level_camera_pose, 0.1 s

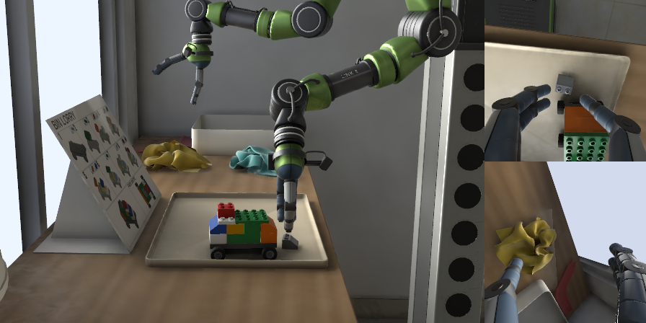R -200 200 1972, -58 81 6, -77 -57 27, 126, tips 0 -75 146, 12 74 147, -12 74 147. L 93 389 1231, 0 100 0, -1 0 -100, 44, tips 0 31 145, 12 -30 147, -12 -30 147. Base. Camera 453, 0 22 98, 100 -1 0
R450550743442581506423443527126t500500500i500500500m500500500 L523597558500600500499500400044t500500500i500500500m500500500 B500500500

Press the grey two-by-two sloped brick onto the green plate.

L524599558500600500490500401045t500501500i500499500m500499500
